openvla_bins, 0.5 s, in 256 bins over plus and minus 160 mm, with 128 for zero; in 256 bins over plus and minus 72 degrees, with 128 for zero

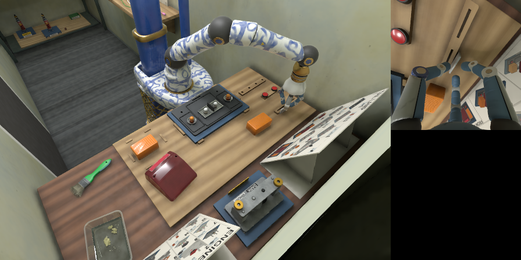R 415 -115 1030, 2 62 78, 55 65 -53, 25, tips 0 -20 146, 18 10 147, -18 10 147. Base. Camera 1574, -2 -62 -79

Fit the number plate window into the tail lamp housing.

128 138 140 128 128 128 45 128 128 128 128 128 128 128 128 128 128 128 128
